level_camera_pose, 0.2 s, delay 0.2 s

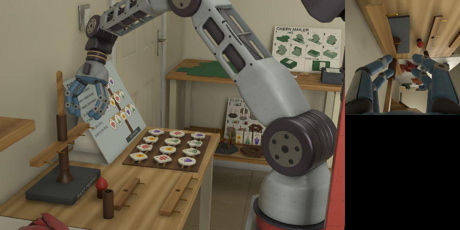R -245 400 1278, -16 88 -45, 95 2 -30, 42, tips 18 -29 147, 18 29 146, -18 29 146, -18 -29 146. Base. Camera 614, 1 30 95, 100 -2 0
R439600569484588455595502470042t500500500i500500500m500500500r500500500 B500500500

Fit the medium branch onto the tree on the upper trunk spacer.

R463609562483588456595503470042i500500501m500501500r500499500
